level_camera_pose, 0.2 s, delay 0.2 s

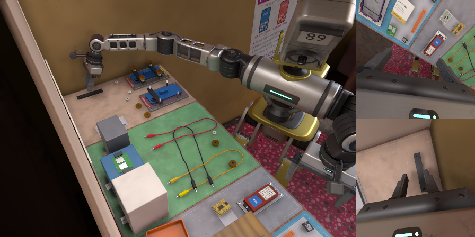R -414 732 933, -36 91 -19, -48 0 88, 38. L 331 577 324, 0 100 0, -79 0 62, 110. Base. Camera 794, 0 71 70, 100 1 0
R396683483464591481452500588038 L583644331500600500421500562110 B500500500

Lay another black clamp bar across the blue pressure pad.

R397690483464591481452500588056
